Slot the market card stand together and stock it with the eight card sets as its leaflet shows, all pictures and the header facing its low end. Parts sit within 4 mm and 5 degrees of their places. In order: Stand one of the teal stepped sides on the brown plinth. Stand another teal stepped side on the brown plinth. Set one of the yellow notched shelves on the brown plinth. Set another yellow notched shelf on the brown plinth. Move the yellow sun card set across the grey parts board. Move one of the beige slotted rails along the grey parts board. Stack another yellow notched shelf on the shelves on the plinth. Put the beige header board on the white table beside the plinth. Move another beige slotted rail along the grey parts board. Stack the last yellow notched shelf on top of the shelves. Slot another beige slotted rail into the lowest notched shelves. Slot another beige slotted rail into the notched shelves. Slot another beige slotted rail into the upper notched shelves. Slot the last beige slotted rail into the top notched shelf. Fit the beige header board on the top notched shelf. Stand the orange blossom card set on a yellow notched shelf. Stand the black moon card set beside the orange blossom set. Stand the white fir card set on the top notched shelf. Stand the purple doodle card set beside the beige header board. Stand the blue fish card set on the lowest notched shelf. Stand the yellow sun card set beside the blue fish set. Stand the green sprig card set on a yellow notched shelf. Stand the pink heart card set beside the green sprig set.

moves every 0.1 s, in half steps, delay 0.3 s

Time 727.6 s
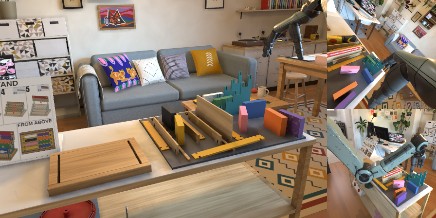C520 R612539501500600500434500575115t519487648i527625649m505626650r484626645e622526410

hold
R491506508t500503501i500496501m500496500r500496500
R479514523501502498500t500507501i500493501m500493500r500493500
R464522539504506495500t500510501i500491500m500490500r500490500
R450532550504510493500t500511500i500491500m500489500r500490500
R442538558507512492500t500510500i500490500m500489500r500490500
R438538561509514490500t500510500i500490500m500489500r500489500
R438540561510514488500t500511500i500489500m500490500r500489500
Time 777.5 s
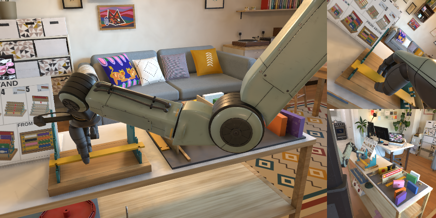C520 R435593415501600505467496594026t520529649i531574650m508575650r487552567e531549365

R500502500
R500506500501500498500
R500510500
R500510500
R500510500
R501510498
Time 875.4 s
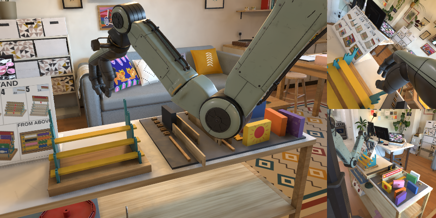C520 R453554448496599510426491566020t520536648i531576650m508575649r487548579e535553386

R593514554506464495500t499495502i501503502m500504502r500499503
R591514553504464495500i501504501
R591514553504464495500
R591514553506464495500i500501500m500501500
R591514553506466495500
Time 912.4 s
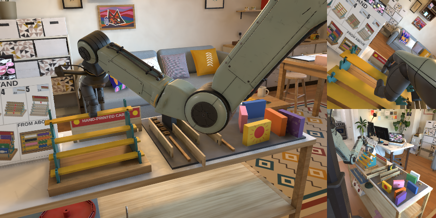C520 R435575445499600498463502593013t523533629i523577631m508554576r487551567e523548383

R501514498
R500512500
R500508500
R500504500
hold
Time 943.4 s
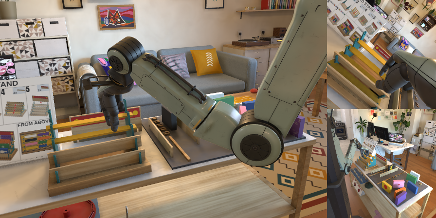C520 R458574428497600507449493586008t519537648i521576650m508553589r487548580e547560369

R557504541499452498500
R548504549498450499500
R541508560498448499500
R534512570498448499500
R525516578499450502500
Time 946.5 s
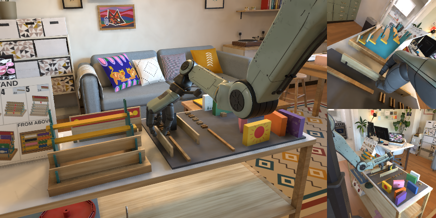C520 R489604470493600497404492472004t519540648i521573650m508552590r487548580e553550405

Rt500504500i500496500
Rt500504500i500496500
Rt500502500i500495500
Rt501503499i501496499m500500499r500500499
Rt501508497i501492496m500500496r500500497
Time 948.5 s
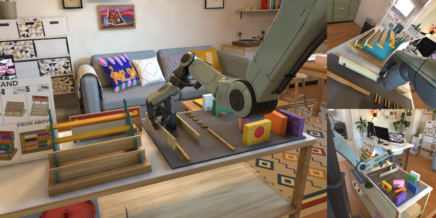C520 R489595470493600498404492472000t519546648i522566650m508554576r487550568e553550406

hold
hold
R498476499500508500500
R497448497500516500500
R492426491500524500500
R485412487499534498500
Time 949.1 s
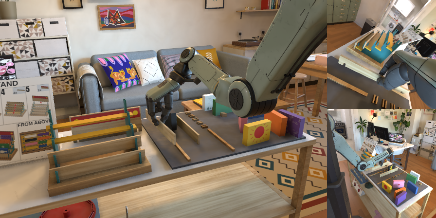C520 R489592470493600497404493473000t519546648i522566650m508554576r487552568e553550406

R475408480499544498500
R465414471499550498500
R455426462499550498500
R446438457501552498500
R439454453501552498500
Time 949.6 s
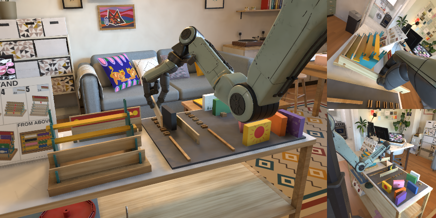C520 R485569467494600499400494505000t519546648i522566650m508554576r487552568e551552400

R436466448500552500500
R432476447500552500500
R430486446500552500500t503511496
R429492444500552500500
R427498441502552499500
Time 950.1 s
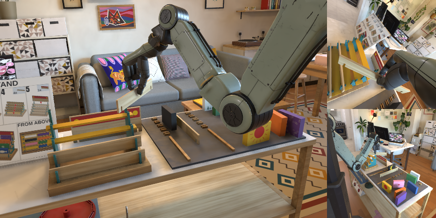C520 R469555454496600502416495553000t519546648i522566650m508554576r487552568e542554390

R424510440502550499500
R424522440502548501500
R436536448502542501500
R453546461502532501500
R471550477502524501500
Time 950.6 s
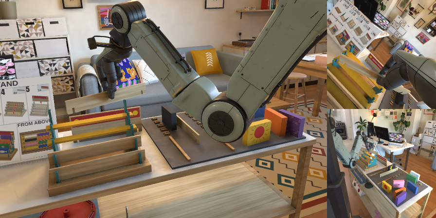C520 R448556438498600504452495588000t520546648i522566650m508554576r487552568e528551379

R486546490500516500500
R495540494499508502500
R499534498
R500520500500500500500
hold
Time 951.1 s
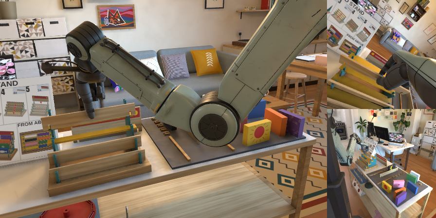C520 R439568430499600506476494597000t520546648i522566650m508554576r487552568e525551374

hold
hold
R502504499502498501500
R504508499
R504510499502498501500
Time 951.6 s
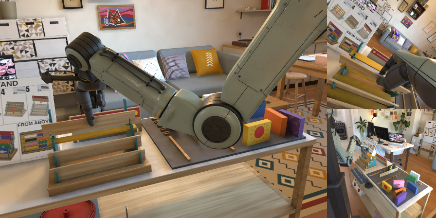C520 R439572430499600506476494597000t520546648i522566650m508554576r487552568e526551373

R502512501
R500514500
R500514500
R500514500
R502514501
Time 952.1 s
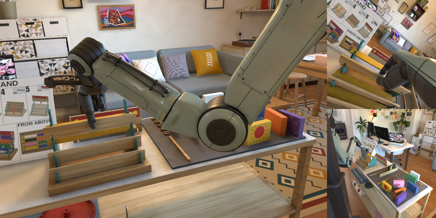C520 R439575430498600507475492596000t520546648i522566650m508554576r487552568e528553373

R502510501
R502506501
R502506501
R502508501
hold
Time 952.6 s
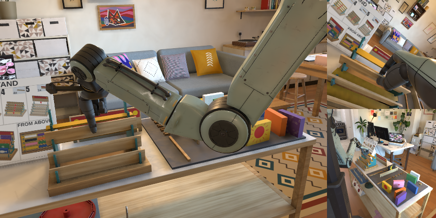C520 R440578430498600507475492596000t520546648i522566650m508554576r487552568e529553372

R500502500
R500500500
hold
hold
R500506500
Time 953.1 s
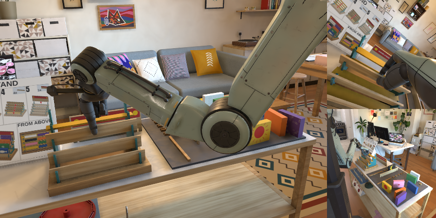C520 R440579430498600507475493596000t520546648i522566650m508554576r487552568e530554372

R500512500499500502500
R500510500
R500508500
hold
hold
Rt501508497i501492497
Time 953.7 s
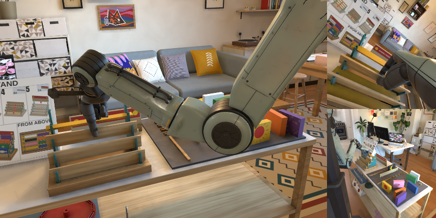C520 R440581430497600507475492596000t520546648i522566650m508554576r487552568e530554372

Rt500503499i500497499
Rt500499500i500501500
hold
Ri500501500
Rt501499500i500501500
Rt501497500i500503500
Rt500496500i499504500
Rt500498500i499505500
hold
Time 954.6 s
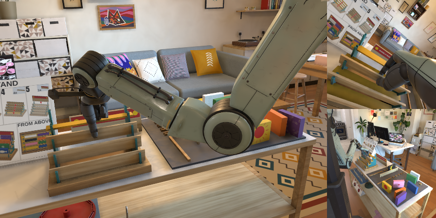C520 R440582430497600507475492596000t520543648i522568650m508554576r487552568e530554372

R500498500
R500484500
R500468500m500500502r500499502
R500460500t500499500m500497505r500498506
R500462500m500499508r500499506
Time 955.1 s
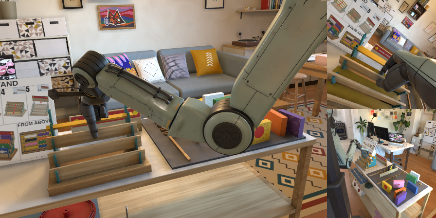C520 R440581430497600507475493596002t520541648i521572650m508554576r487552568e530554372

R500478500m500500505r500499507
Rm500500503r500499506
Rt500499501m500500503r500498505
hold
R502496501t499496500i499503500m500500503
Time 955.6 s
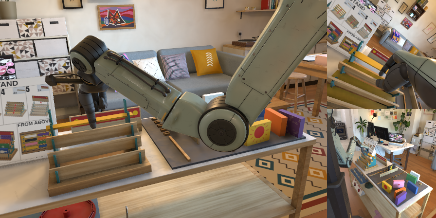C520 R440573430497600507475492596003t520540648i521573650m508552583r487550577e528553373

R505478504500506500500t500497500m499500503
R515458506502512501500
R539452516502520501500m500501502
R565458527502526501500
R585476531501532502500
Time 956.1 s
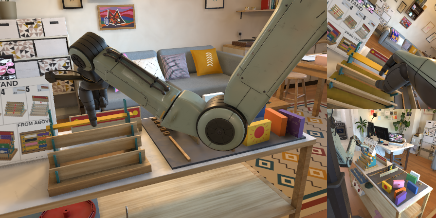C520 R441568431497600508479492597007t520537649i521575650m508552588r487548579e527552373

R595496532501536502500
R597510530504538501500
R596516528505542504500
R595522532507546506500
R593526537508546509500
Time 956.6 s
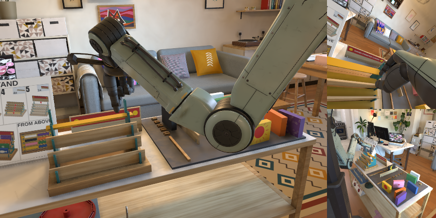C520 R464563439497599511510490599009t520536649i521576650m508553589r487548579e534555374

R587528546508548509500
R580528554506550508500
R569530564506552508500
R562530574506550508500
R553530582504548507500
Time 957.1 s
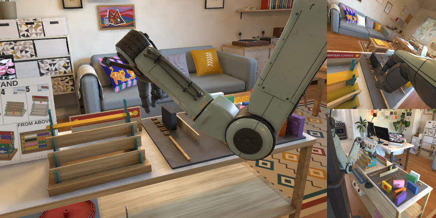C520 R489570451494598519553487584009t520536649i521576650m508553589r487548579e544559374

R546530584503546505500
R544532586503542505500
R542536583501538504500
R544538577499534504500
R542542571497530503500
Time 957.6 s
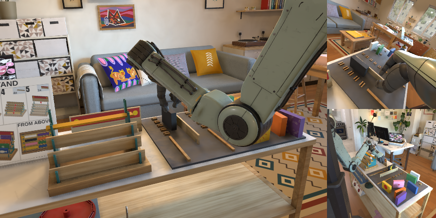C520 R502577472497597523583490554009t520536649i521576650m508553589r487548579e542556383

R535544552499522502500
R524544532499516502500
R513540514
R505534506500504500500
R502520501
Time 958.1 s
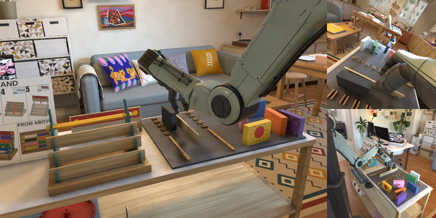C520 R514590490500598522596494528009t520536649i521576650m508553589r487548579e539549399

hold
hold
R501522498
R501542496
R501540498
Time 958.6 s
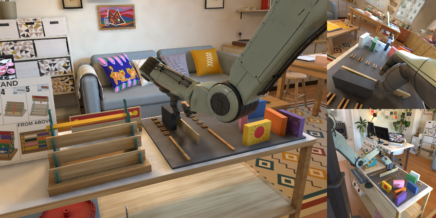C520 R514595491501598522596494526009t520536649i521576650m508553589r487548579e539549400

R500528500
R500514500
R501504498
hold
Rt500503500
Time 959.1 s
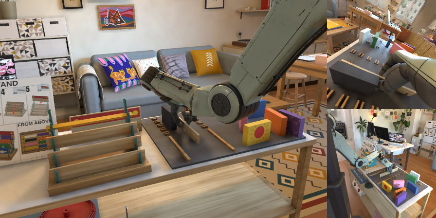C520 R514604491501598522596493526009t520536649i521576650m508553589r487548579e539549399

Rt500506500i501496501
hold
Rt500505500i501495500
Rt500505500i501494500
Rt499505500i500494500
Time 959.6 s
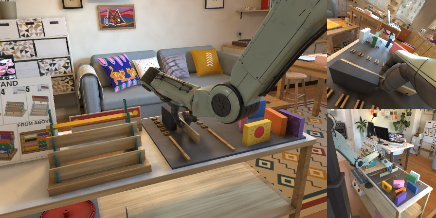C520 R514604491501598522596494526003t520541649i521573651m508553589r487548579e539549399

Rt499505500i500494500
Rt500501499i500495499
Rt501506498i501493498m500500499r500500499
Rt501511496i502489496m500499496r500500497
Rt501515495i502488495r500500496
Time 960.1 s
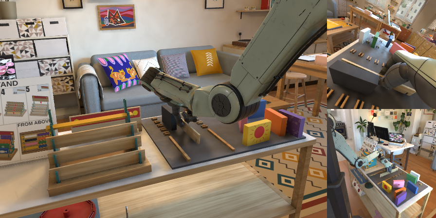C520 R514604491501598522596494526000t519545649i522567651m508553589r487548579e539549399

Rt502514495m500500496
Rt502514495i502487495m500500496r500500497
Rm500500496r500500497
Rt502513496m500500496r500500497
R500498500m500500496r500501497
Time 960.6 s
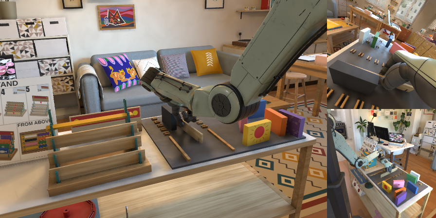C520 R514604491501598522596494526000t519547648i522566650m508552584r487548575e539549399

R500490500m500500496r500501497
R500478500
R500466500m500501497r500501497
R500458500
R500460500
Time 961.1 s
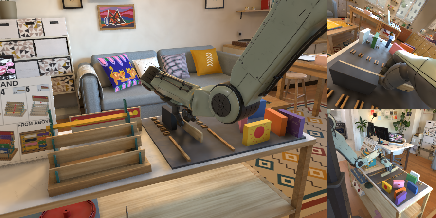C520 R514601491501598522596494526000t519547648i522566650m508552578r487549570e539549399

R500468500m500501499r500502499
R499482502
hold
hold
hold
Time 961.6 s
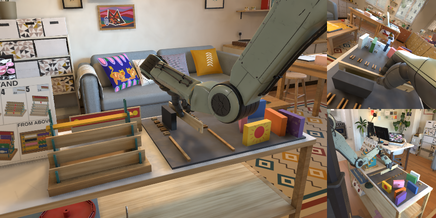C520 R514592491500598522596494526000t519547648i522566650m508554575r487552568e539549399

R501478498
R499450498502498501500
R495426496506490502500
R492412491510480503500
R484408485512474503500
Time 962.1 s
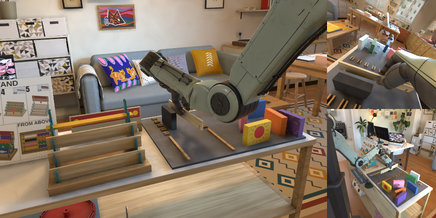C520 R514587491500597522596494527000t519547648i522566650m508554575r487552567e539549399

R471410477508470500500
R455418468504464499500
R443430460502460499500
R432446455501458496500
R423460450497456495500
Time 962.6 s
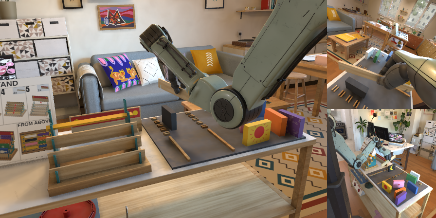C520 R507562486491595529586493551000t519547648i522566650m508554575r487552567e539551394

R418474447495456494500
R418486447493454494500
R416494446492452493500
R416498446490452493500
R416500446491454495500
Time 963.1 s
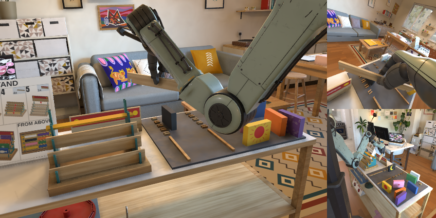C520 R488552473486596523561491579000t519547648i522566650m508554575r487552567e535552390

R414500446494454498500
R414502446498456499500
R416504446499458502500t503514496i502487496
R416508444501462504500
R418514445500464506500
